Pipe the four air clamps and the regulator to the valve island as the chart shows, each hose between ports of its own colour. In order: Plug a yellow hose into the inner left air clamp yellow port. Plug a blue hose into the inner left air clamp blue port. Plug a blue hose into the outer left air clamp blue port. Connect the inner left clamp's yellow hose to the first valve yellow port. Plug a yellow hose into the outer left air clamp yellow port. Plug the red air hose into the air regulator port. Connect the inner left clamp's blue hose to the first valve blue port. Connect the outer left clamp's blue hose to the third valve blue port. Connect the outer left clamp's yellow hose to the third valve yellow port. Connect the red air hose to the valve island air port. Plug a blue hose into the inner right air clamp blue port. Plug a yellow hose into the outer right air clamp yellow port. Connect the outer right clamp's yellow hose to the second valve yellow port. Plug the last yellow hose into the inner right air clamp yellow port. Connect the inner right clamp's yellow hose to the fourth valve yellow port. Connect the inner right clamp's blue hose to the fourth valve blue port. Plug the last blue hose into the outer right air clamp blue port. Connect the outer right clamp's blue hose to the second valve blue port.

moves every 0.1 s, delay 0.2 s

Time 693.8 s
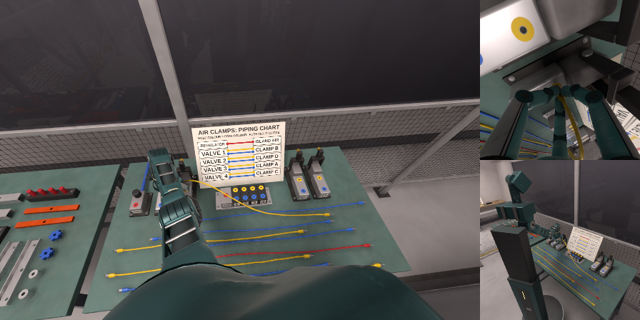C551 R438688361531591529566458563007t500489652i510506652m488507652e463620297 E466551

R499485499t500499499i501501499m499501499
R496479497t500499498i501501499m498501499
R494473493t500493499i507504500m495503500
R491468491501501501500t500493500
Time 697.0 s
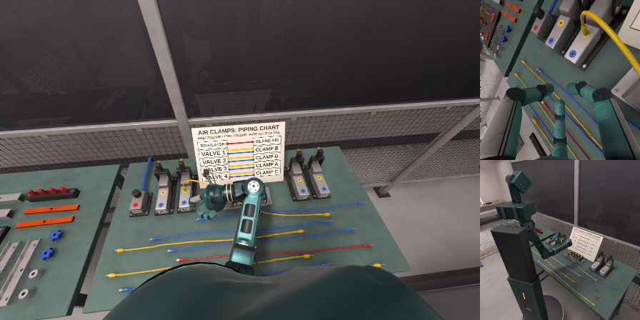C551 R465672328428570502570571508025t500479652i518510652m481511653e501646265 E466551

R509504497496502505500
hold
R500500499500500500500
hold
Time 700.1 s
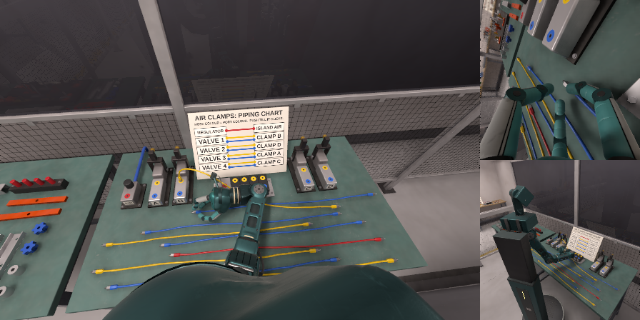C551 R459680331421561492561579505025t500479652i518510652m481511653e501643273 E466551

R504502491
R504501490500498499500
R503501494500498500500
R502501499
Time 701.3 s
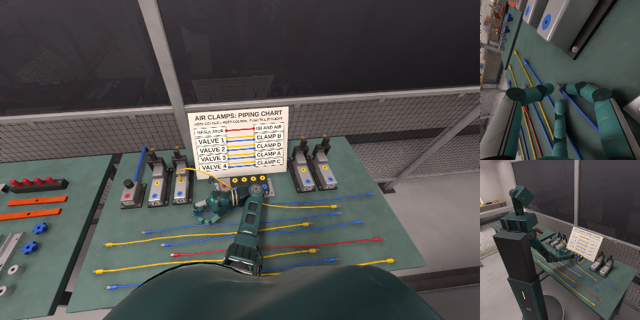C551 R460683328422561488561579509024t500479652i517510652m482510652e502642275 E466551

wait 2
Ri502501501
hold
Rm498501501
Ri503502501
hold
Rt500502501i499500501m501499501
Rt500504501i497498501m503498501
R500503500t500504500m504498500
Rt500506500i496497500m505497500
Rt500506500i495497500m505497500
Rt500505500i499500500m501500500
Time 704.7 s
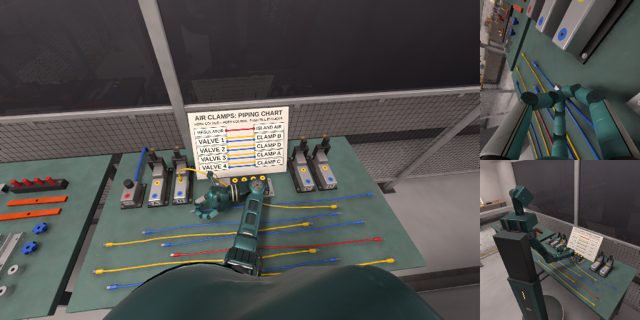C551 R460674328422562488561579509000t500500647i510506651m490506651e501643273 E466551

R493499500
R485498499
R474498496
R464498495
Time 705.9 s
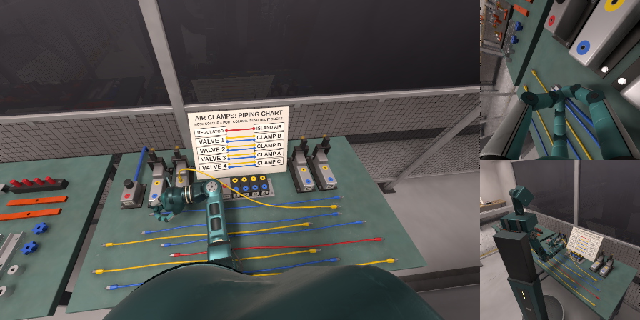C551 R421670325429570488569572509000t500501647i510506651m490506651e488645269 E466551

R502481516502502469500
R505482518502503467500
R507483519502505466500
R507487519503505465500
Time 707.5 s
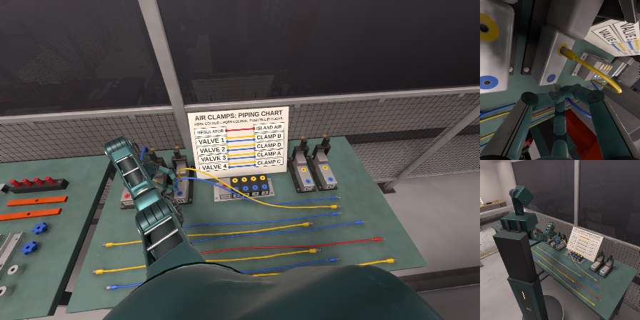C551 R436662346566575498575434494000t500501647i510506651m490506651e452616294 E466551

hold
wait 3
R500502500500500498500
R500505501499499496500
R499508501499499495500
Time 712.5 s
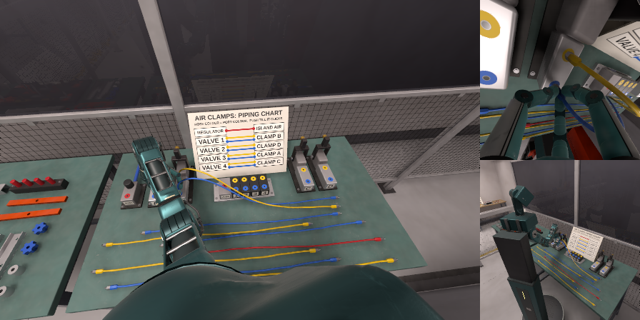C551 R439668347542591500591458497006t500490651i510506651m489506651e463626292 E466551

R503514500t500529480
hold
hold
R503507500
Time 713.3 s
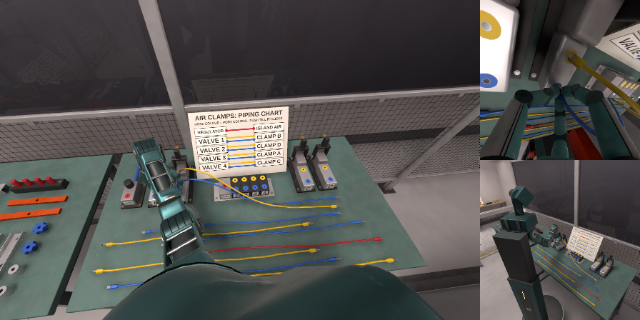C551 R439668346542591499591458497006t500490651i509505651m489506652e463626291 E466551

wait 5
R501499500t500516491i480488486m521488486
Rt500500501i499500500m501500500
R501496500t500499500i501500500m499500500
R500493500t500499500i501501500m499501500
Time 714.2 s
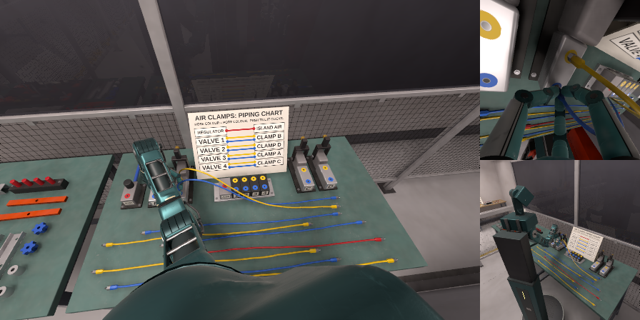C551 R439668346542591499591458497009t500488652i511506652m488507653e463626291 E466551

R498487501t500499498i501501499m499500499
R495480500501500501500t500499499i502501499m499501499
R492474499504501504500t500493500i506504500m495503500
R489469499506502506500m495503500
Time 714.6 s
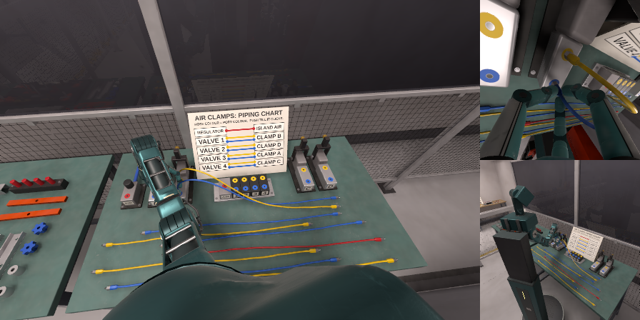C551 R438661346541591500591459497013t500486651i512507652m486508652e462625292 E466551

R485465499507502507500t500494501i505503501
R482463499508502508500
R481463500509503509500
R481465500508503509500
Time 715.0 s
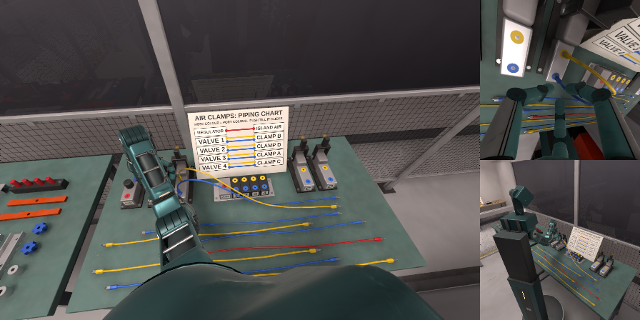C551 R432648346532594509595469491025t500480652i518510652m482511652e460623292 E466551

R484473500506501507500
R489482500504501505500
R495491500502501502500
hold
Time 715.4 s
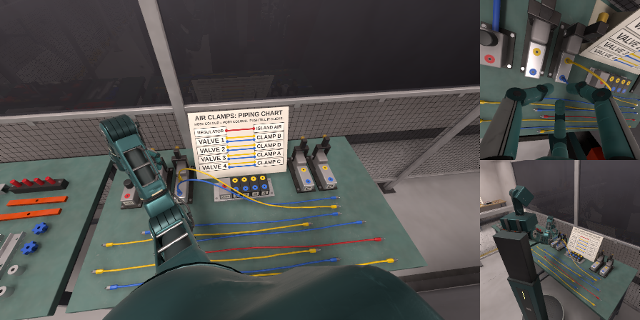C551 R425636347522596518597481485025t500479652i518510652m481511652e457621293 E466551

hold
hold
hold
R500505496499499504500
R501511492498497508500
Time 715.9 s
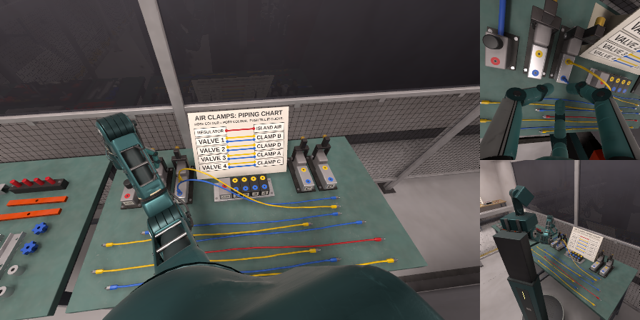C551 R425635347522596518597481485025t500479652i518510652m481511652e457621293 E466551

R503519485497495513500
R503525479496493519500
R504532472495491525500
R505537468494490528500
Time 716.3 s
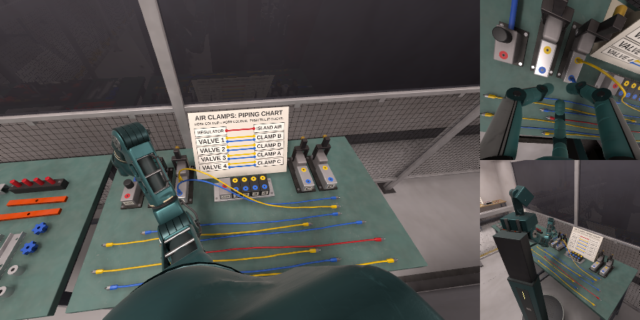C551 R425643340502599515600499492025t500479652i518510652m481511652e466630288 E466551

R505539465493490529500
R504539464493491530500
R503538463494492530500
R503537463494493529500
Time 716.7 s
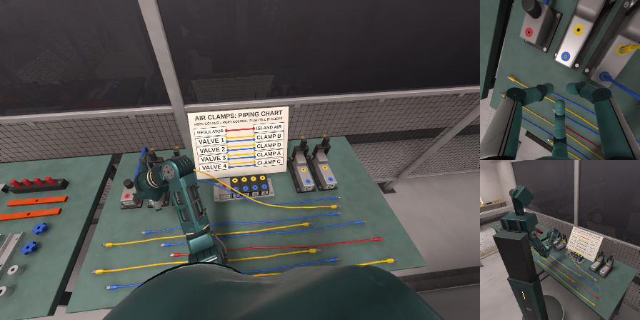C551 R425661323454589502589546505026t500479652i518510652m481511652e484645269 E466551

R503533466495495526500
R502527472496496522500
R501519480497497515500
R501512487498498510500
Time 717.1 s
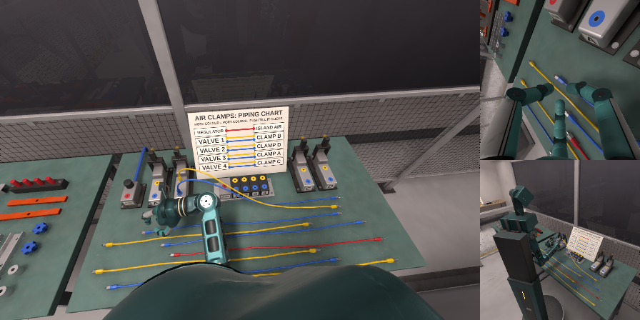C551 R425673310426566493566575507026t500479652i518510652m481511652e491650251 E466551

R500506494
R500502498
hold
hold
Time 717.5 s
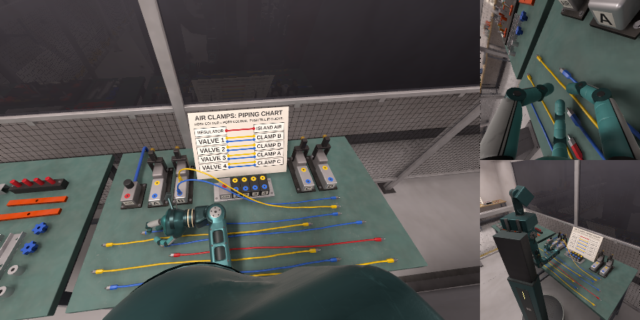C551 R425676307422562491561579507026t500479652i518510652m481511652e492650248 E466551

hold
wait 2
R495501502
R490503504500499500500
R483506506500497501500
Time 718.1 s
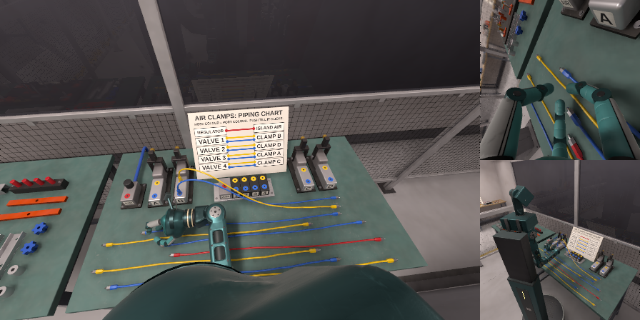C551 R424676308422562491562579507026t500479652i518510652m481511652e492650249 E466551

R479508508499497501500
R480509508499497500500
R485509508
R492507508
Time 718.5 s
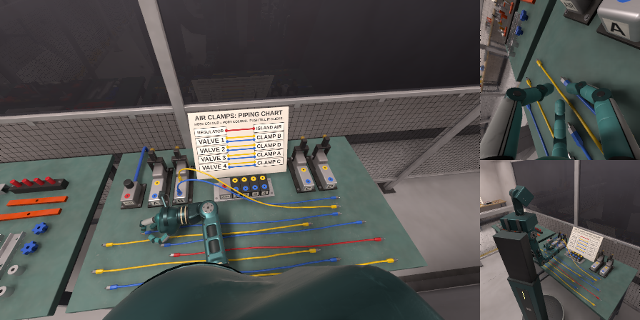C551 R417679310422561487561579509026t500479652i518510652m481511652e489649256 E466551

R496505507501501500500
R498503508501502500500
R499501508500502500500
R500500504
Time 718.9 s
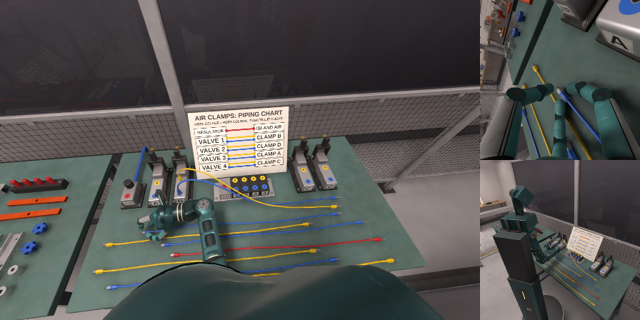C551 R414681314422561488561579509026t500479652i518510652m481511652e488648260 E466551

R501502499
R501504496
R500505497
R500505498
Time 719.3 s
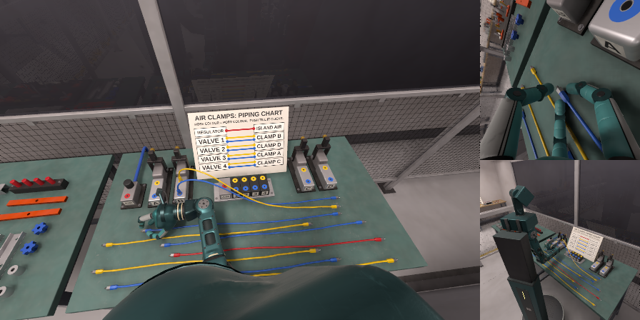C551 R414682314422561489561579508026t500479652i518510652m481511652e488648260 E466551

R500504500
hold
hold
hold
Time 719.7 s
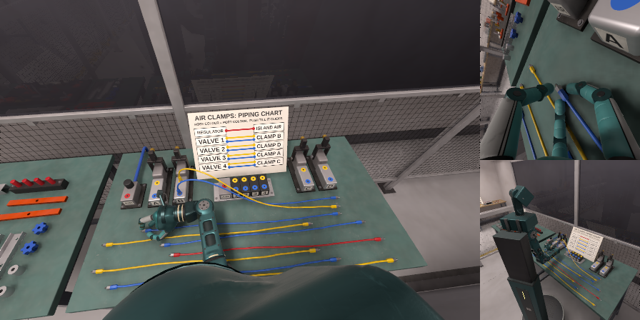C551 R414683314422561488561579508025t500479652i518510652m482510652e488648260 E466551

hold
Rm499501501
hold
hold
Ri501501500
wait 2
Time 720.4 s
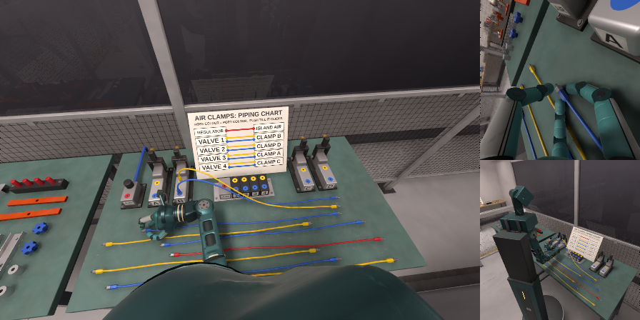C551 R414683314422561488561579508025t500479652i518510652m482510652e488648260 E466551

Rt500502500i498499500m502499500
Rt500505500i496498500m504498500
hold
Rt500505500i496498500m504498500
Rt500505500i496498500m504498500
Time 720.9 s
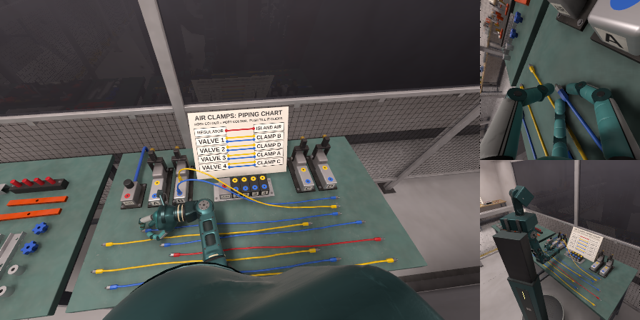C551 R414683314422561488561579508020t500482652i516509652m484509652e488648260 E466551

Ri496498500m504498500
Rt500505500i496498500m504497500
Rt500505500i501500500m500500499
Rt500505500m499500499
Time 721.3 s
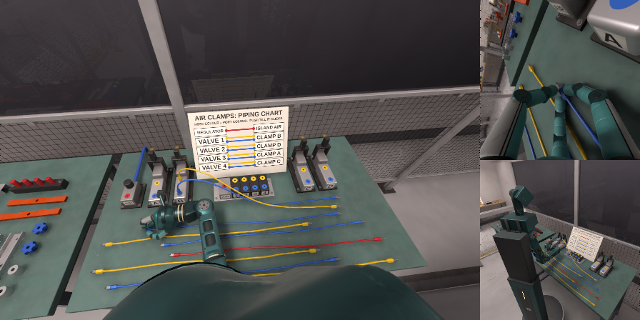C551 R414684314422561489561579508011t500488652i513507653m488507653e488648260 E466551

Rt500505500
Rt500505500
Rt500505500
Rt500505500
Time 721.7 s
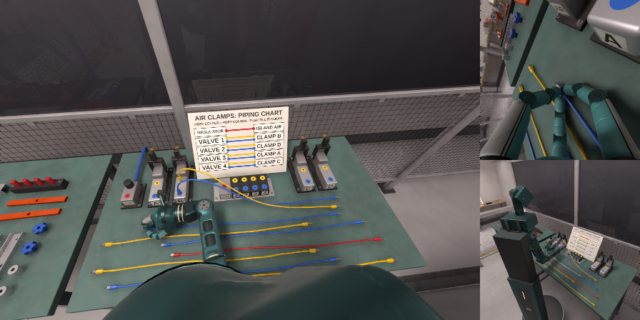C551 R414684314422561489561579508008t500494652i514508653m488507652e488648260 E466551

Rt500506497i492495496m507496497
Ri491495496
Rt500505496m507496497
hold
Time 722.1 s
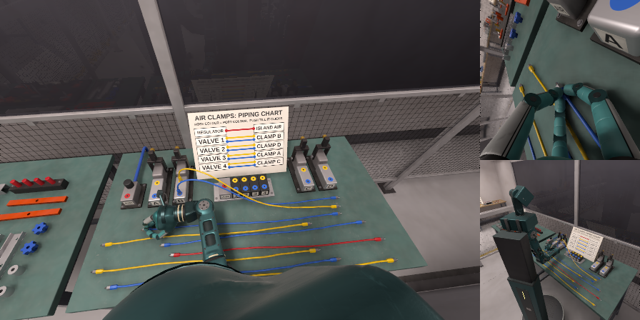C551 R414683314422561489561579508003t500497653i512507652m489506652e488648260 E466551

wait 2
R500499499
R500495500
R500487500t500505498i493496497m507496497
R500480500t500506497i492495496m508496496
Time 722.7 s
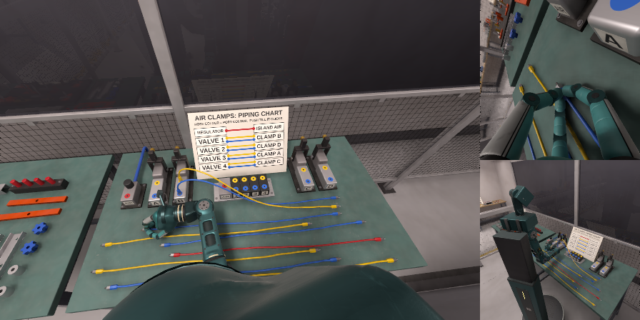C551 R414683314422561489561579508002t500498652i511506651m489506651e488648259 E466551

R500479500t500507496i491495495m509495495
R500483500t500508496i490494495m510494495
R500491500t500508495i489494494m511494494
Rt500509495i488493493m512493493
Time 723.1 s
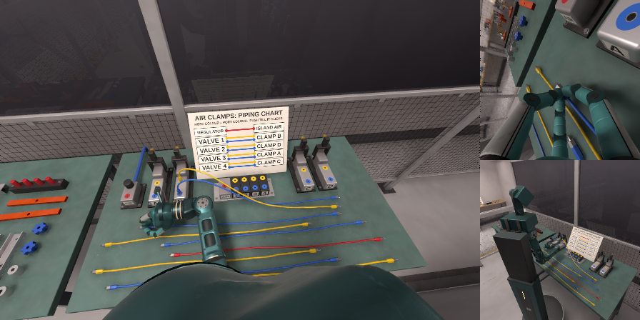C551 R414675314422562489561579508001t500498651i511506652m490506651e488648258 E466551

Rt500510494i487492492m513493492
Ri486492491m514492491
R499499499t500511494i485491491m515491491
R494499499t500512493i484491490m516491490
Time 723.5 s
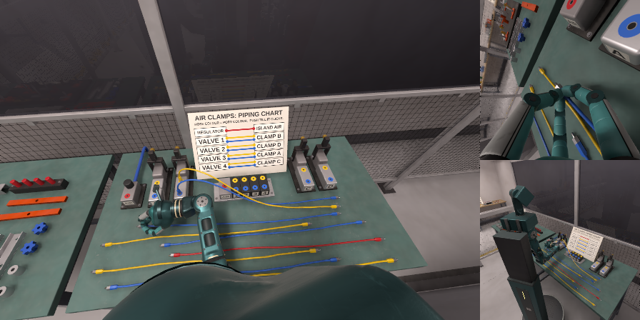C551 R414674314422561489561579508000t500499651i510506652m490506651e488648258 E466551

R487499499t500512492i483490489m517490489
R476497498t500513491i482489488m518490488
R466496497t500514491i481489487m519489487
R462495498501499497500i480488487m520489487
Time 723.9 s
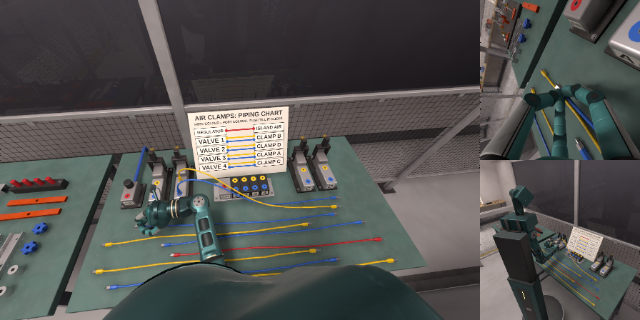C551 R408673313422561489561579508000t500499651i510506652m490506651e487648259 E466551

R464494500502498494500t500515490i479488485m521488485
R473492504504497488500t500516490i478487485m522487485
R484492508505495482500t500516489i477487484m523487484
R495490511507493476500t500517489i476486483m523486483
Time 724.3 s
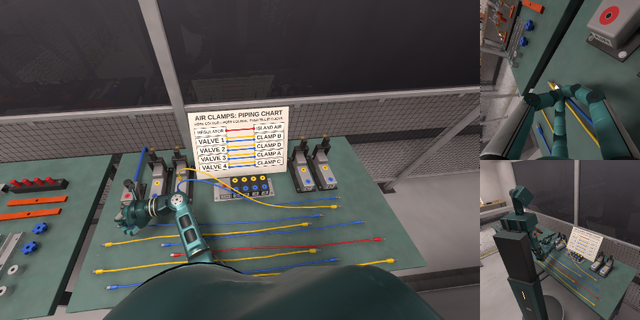C551 R393671314432572488571569514000t500500651i510506652m490506651e480645265 E466551

R502490514508493472500t500518488i475486482m524486482
R506489515509493470500t500518487i475485481m525485481
R507490514509493469500t500519487i474485480m526485480
R508490513510493469500t500520486i473484479m527484479
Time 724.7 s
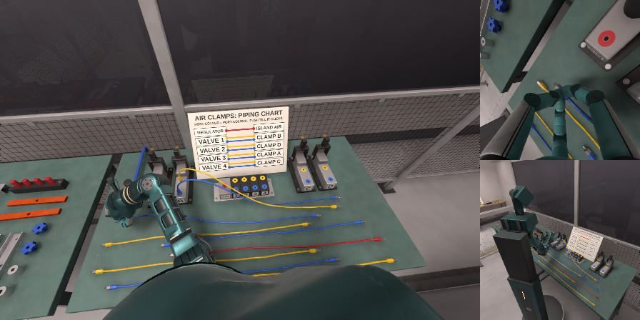C551 R395667320468594493590533529000t500500651i510506652m490506651e468638276 E466551

R508489513510494469500i472484478m528484478
R509489514510494468500t500521485i471483477m529484477
R511491516511494469500t500522484i471483476m529483476
R513494519512494470500i470483475m530483475
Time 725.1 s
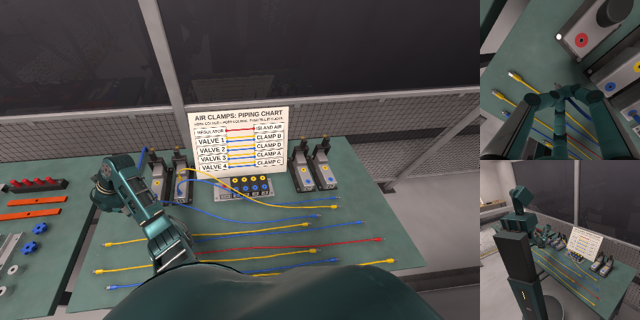C551 R400664325509600504592491538000t500500651i510506652m490506651e453626284 E466551

R515496522512494470500t500523483i469482474m531482474
R516499524512493473500t500524482i468482473m532482473
R515502523511493478500t500524481i468481471m532481471
R512504519508495485500i467481470m533481470
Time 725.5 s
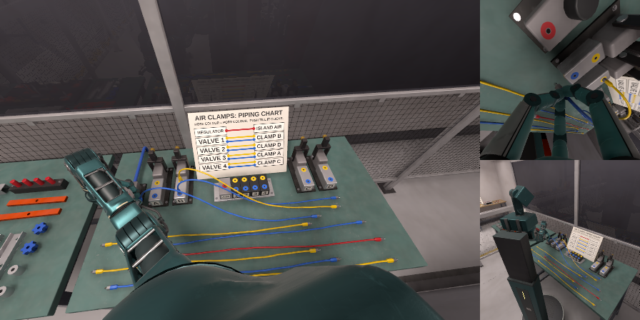C551 R407661335548585522574447541000t500500650i510506652m490506651e442614286 E466551

R508503513505496491500t500525480i466480469m534481469
R504502507503498495500i465480468m534480468
Rt500526479i465480467m535480467
Rt500527478i464479466m536479466
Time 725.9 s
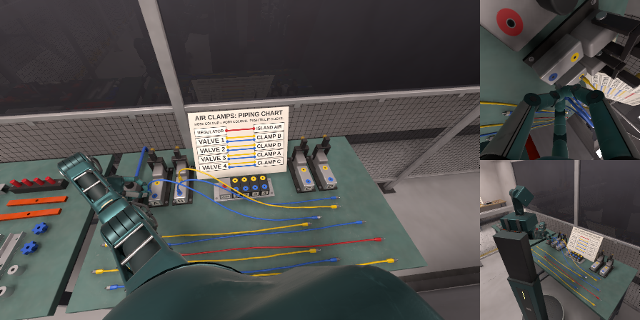C551 R411662341560573532562432539000t500501650i510506652m490506651e438610287 E466551

hold
hold
hold
R501500500
hold
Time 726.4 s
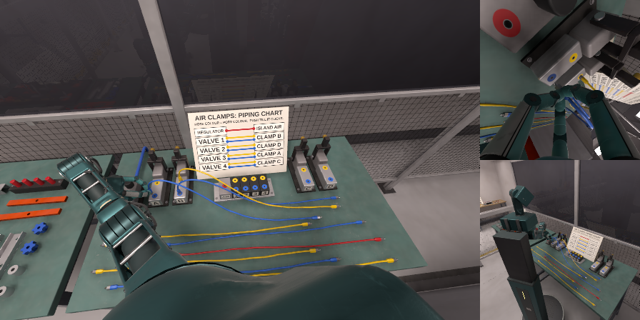C551 R411662341560573532562432539000t500501650i510506652m490506651e438610287 E466551

hold
hold
R500502500501500499500
R500505500502500497500
R500508500503500495500
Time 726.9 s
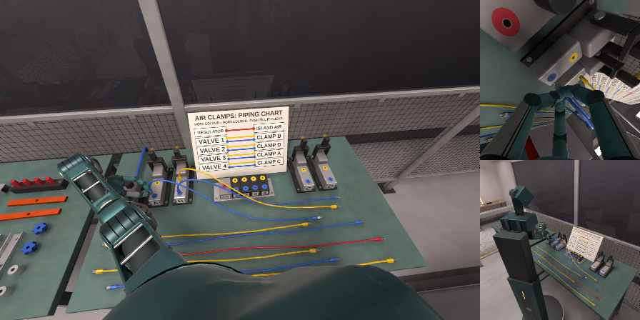C551 R412663341560573532562431539000t500501650i510506652m490506652e438610287 E466551

R500509501503500495500
R500509501
R500508500
R500507500
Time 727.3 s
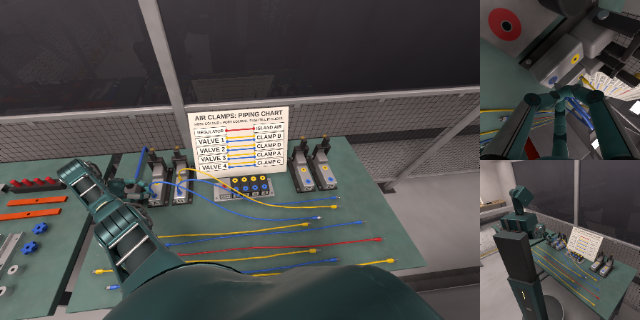C551 R412666341565568535557427536000t500501650i510506652m490506652e436607286 E466551

R501508500
R501508500
R500508500
hold
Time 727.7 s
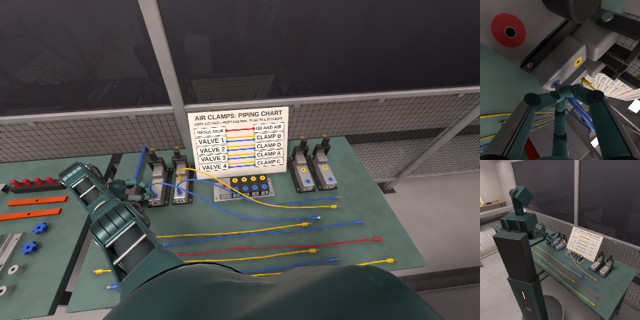C551 R411668342565568535557426536000t500501650i510506652m490506652e435606287 E466551

R501506501
hold
hold
hold
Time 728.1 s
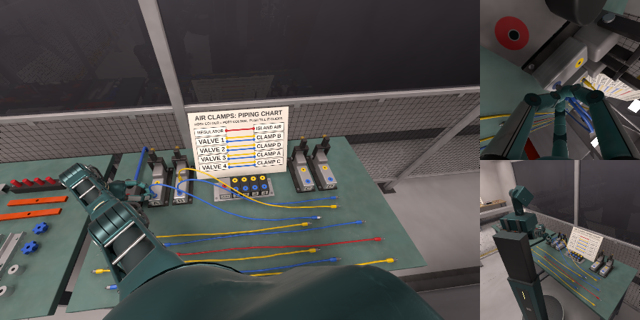C551 R411668342565567535557426536000t500502649i510506652m490506651e435606287 E466551

hold
hold
R501503500t500522482i467481470m533481470
R500502500t500506494i481489486m519489486
R501501501498500502500t500486501i500500498m500500498
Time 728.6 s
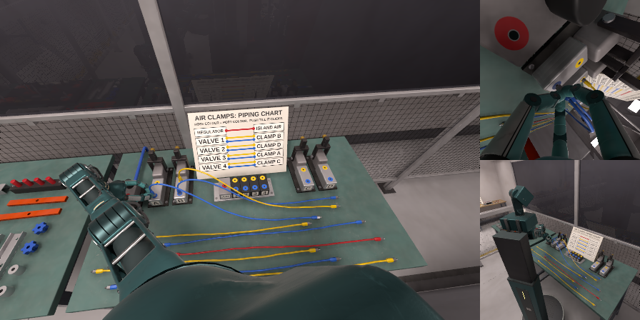C551 R411668342565568535557426536000t500502649i510506652m490506652e435606287 E466551

R502500501497500505500t500480503i507504501m493504501
R503498502496501508500t500482503i508505501m492505501
R505496503495501511500i508505502m492505502
R506495503494501512500i503502501m497502501
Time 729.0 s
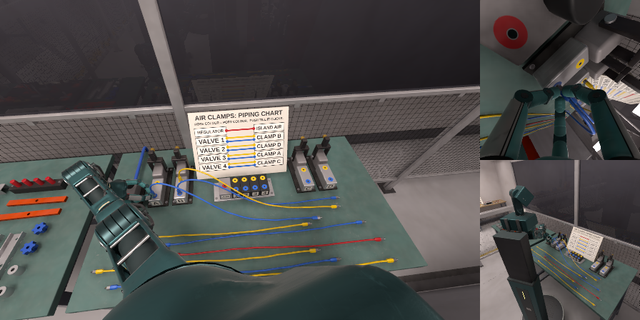C551 R412668342559575532564433539020t500482652i516509652m484509652e439610287 E466551

R506496503494501512500
R506496503494502512500
R505497503494502512500
R504498503496501509500
